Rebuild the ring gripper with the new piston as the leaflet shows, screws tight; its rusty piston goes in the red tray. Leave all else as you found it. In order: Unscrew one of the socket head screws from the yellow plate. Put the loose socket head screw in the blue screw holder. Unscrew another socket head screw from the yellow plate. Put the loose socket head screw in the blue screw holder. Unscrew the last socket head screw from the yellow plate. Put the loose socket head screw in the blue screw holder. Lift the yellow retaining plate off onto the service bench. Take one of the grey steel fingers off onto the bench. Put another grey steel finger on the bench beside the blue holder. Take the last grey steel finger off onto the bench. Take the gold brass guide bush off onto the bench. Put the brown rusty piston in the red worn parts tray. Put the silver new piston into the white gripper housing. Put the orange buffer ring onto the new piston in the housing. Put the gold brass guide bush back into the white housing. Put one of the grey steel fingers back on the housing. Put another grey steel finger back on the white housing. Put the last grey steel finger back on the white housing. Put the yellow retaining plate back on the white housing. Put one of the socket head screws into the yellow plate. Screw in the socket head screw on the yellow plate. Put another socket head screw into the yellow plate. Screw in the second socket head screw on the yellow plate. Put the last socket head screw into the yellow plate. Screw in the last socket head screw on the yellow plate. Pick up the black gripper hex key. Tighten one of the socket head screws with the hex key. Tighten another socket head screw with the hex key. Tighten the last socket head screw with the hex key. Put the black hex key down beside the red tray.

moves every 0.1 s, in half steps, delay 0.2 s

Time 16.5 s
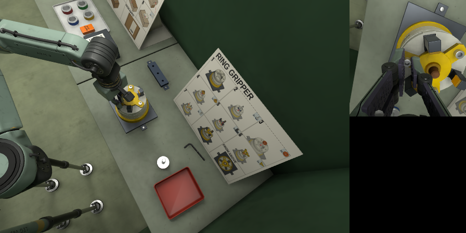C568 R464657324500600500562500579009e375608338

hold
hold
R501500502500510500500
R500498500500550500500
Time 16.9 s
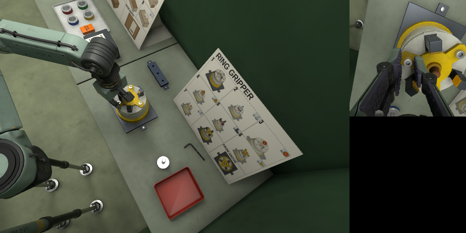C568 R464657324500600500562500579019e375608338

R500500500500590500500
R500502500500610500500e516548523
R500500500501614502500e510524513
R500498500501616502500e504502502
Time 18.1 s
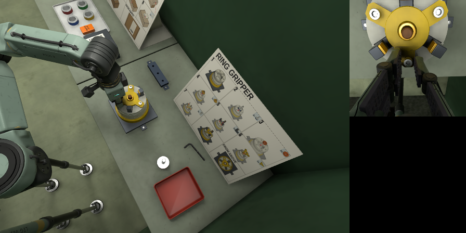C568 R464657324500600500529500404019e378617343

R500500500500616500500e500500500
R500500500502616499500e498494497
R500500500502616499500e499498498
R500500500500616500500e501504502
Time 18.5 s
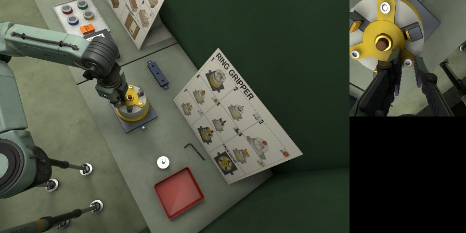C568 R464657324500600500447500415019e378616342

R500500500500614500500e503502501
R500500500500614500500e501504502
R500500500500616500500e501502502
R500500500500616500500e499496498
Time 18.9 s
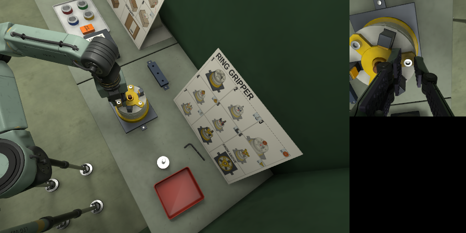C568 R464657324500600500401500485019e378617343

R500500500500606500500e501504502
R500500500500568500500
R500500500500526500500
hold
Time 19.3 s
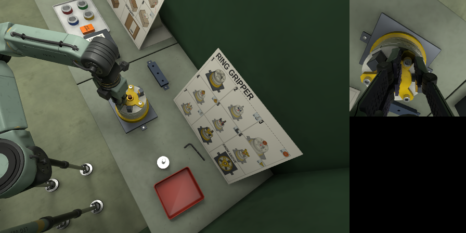C568 R464657324500600500420500560019e379618343

hold
hold
R500500500500500500481
hold
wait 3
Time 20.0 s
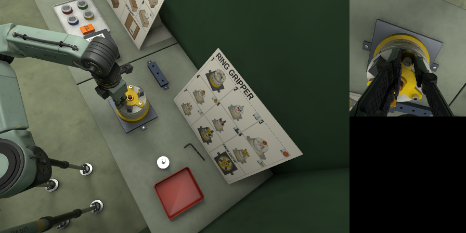C568 R464657324500600500423500564019e379619343

hold
hold
hold
R502500499500492500500
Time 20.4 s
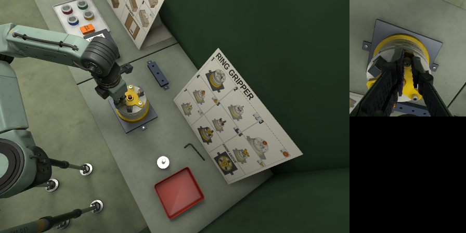C568 R464657324500600500423500564011e379619343

R502500499500452500500e490472487
R502500499500410500500e480446474
R502500499500388500500
R503500501500386500500e490466483
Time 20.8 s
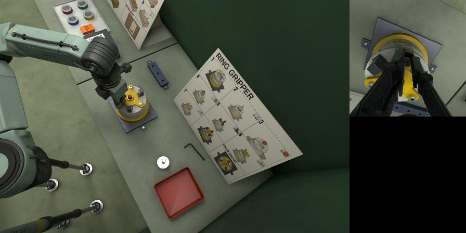C568 R464657324500600500410500543010e377613341

R503500501500386500500e495486491
R503500501500384500500e497490495
R503500501502384499500e500500500
R501500502502386499500e501512506
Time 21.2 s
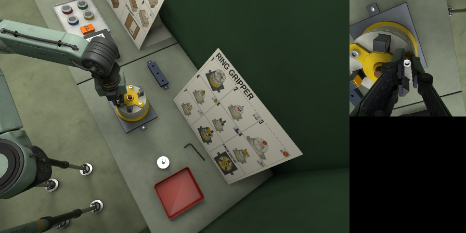C568 R464657324500600500408499460010e375607338

R501500502500384500500e500508504
R501500502500386500500e499496498
R501500502500384500500e500500500
R501500502500386500500e501504502
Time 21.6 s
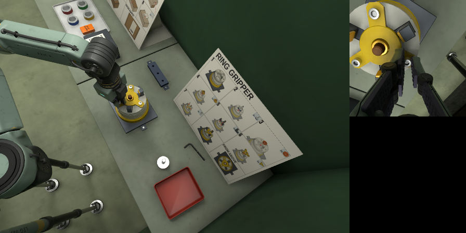C568 R464657323500600500470500404010e376608338

R499498503500386500500e499498498
R499498503500384500500e499498498
R499498503500384500500e500500500
R499498503500384500500e499498498
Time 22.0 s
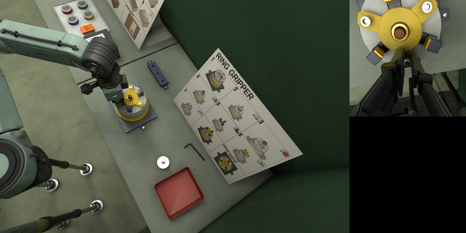C568 R464657323500600500552500415010e376608338

R498498501500382500500e498496497
R498498501500384500500e500502500
R498498501500384500500e501510506
R498498501500384500500e499504503
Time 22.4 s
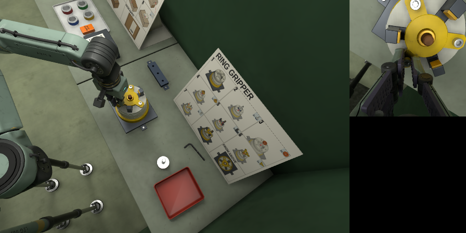C568 R464657324500600500599500484010e376608338

R498498501500386500500e499496498
R497498499500392500500e501504502
R497498499500430500500e503512505
hold
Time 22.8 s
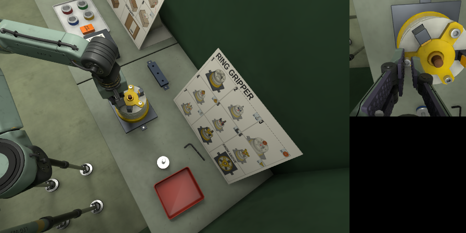C568 R464657324500600500576500564010e376609338

hold
hold
R500500500500500500500
hold
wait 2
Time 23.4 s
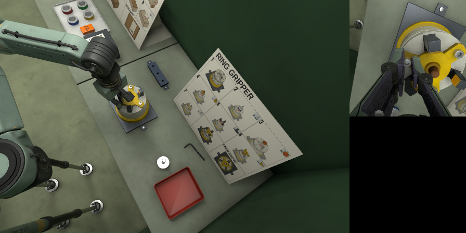C568 R464657324500600500562500579010e376610339

R500500500500500500510
R500500500500500500509
hold
hold
R499500498500518500500
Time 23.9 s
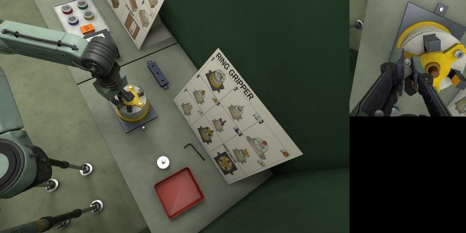C568 R464657324500600500562500579017e376610339

R499500498500564500500
R498500501500600500500e515552526
R500500500500612500500e510528513
R500500500501614502500e501502502
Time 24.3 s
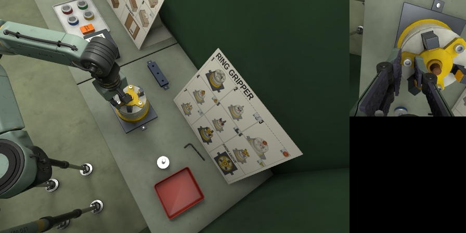C568 R464657324500600500583500556019e377616342

R499500498501618502500e503500501
R500500500500618500500e503500501
R500500500500614500500e498494497
R500500500500614500500e499496498
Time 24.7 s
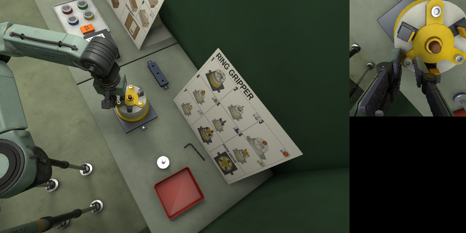C568 R464657324500600500597500474019e378617343

R500500500500616500500e501502502
R500500500500616500500e499496498
R500500500500616500500e501494497
R500500500500614500500e501504502
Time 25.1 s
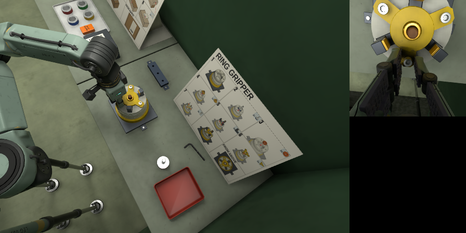C568 R464657324500600500543500410019e378616342

R500500500500618500500e500500500
R500500500502616499500e501504502
R500500500502616499500e502506503
R500500500500616500500e500498500
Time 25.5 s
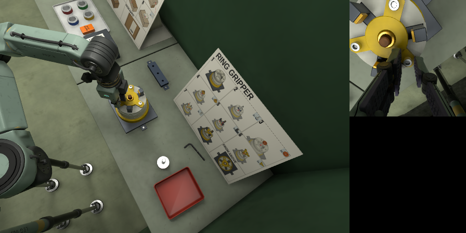C568 R464657324500600500460500408019e378617342

R500500500500612500500e499496498
R500500500500614500500e500502500
R500500500500616500500e499498498
R500500500500616500500e498494497
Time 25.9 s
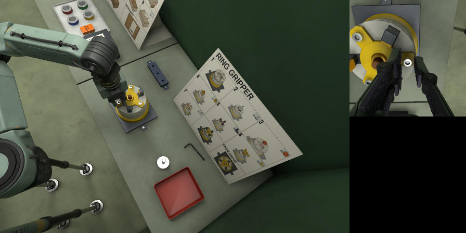C568 R464657324500600500405500470019e378617343

R500500500502616499500e500500500
R500500500502598499500e498492497
R500500500500552500500
hold
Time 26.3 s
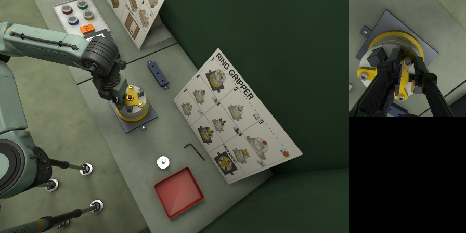C568 R464657324500600500415500552019e378616342

Re496496498
R500500500500500500500
hold
hold
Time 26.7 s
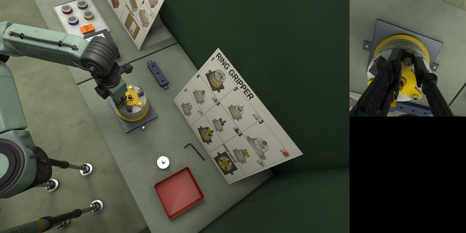C568 R464657324500600500423500564019e377615342

R500500500500500500481
hold
hold
hold
hold
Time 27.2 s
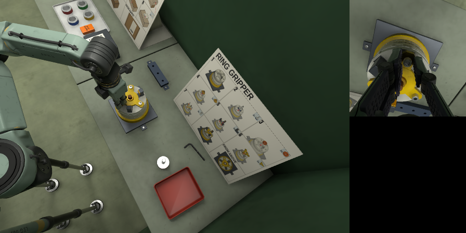C568 R464657324500600500423500564012e377615342

R500500500
hold
hold
R500500500500482500500
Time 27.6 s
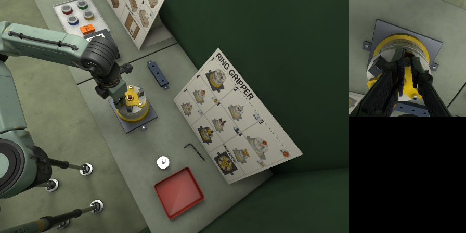C568 R464657324500600500423500564009e377615342

R500498500500438500500e490466483
R500498500500400500500
R500498500500386500500e493468483
R500498500500386500500e499496498
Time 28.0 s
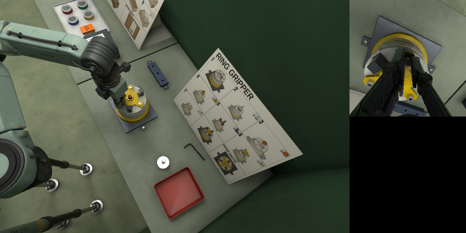C568 R464657324500600500407500538009e376609339

R500498500500384500500e501502502
R501498502500386500500e500494496
R501498502500386500500e501496497
R501498502500384500500e501502502
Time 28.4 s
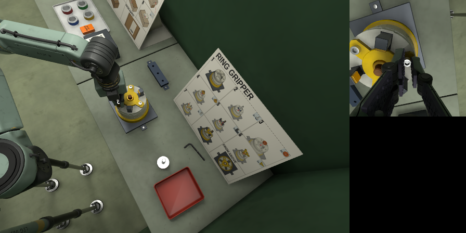C568 R464657324500600500411500455009e375608338

R501498502500384500500e499496498
R501498502500386500500e499496498
R499498503500386500500e502506503
R499498503500384500500e500508504
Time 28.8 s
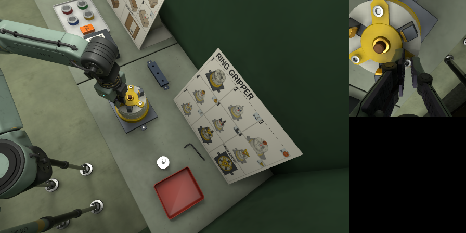C568 R464657323500600500476500403009e375608338

R499498503500384500500e499498498
R499498503500384500500e499496498
R498498501500384500500e498502501
R498498501500384500500e499498498
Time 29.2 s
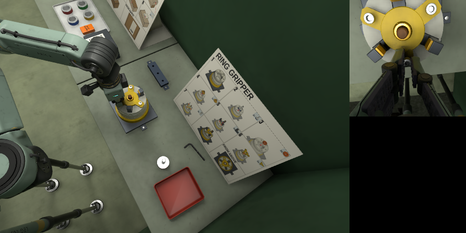C568 R464657324500600500558500418009e376608338

R498496501500384500500e497500499
R497496502500384500500e499506503
R497496502500382500500e500508504
R498496501500386500500e499498498
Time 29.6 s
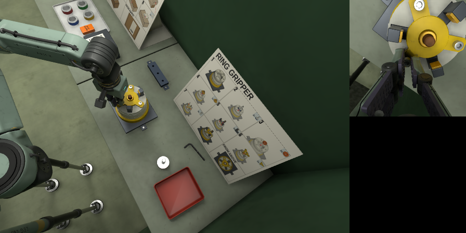C568 R464657324500600500600500491009e376608338

R498500501498386501500e497492495
R500490500498402501500e500490496
R500464500500446500500e503492498
R505444504500488500500e513500506
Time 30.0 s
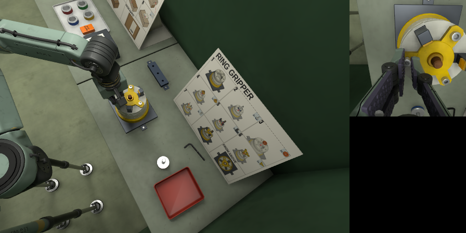C568 R464656324500600500573500569009e376607338

R514438515500516500500e528502512
R525450527500542500500e539500514
R536474537501576502500e547510521
R545492545500602500500e559534533
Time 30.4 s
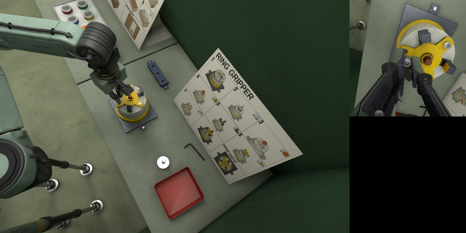C568 R466645326500600500569500572009e381607339

R554506552502612499500e566552538
R557514557502612499500e569554534
R556516555502610499500e566548526
R556516555502610499500e554520512
